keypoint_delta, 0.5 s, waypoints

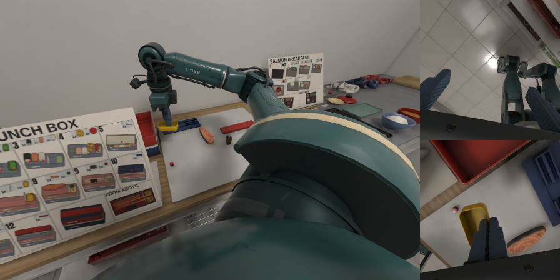R -154 295 431, 0 100 0, -3 0 100, 2. L -393 219 -202, 0 100 0, 60 0 80, 110. Base. Head -53 42. Camera 443, 0 67 74, 100 0 0

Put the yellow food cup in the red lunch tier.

R397515493506501496488501502 L500500500 B500500500
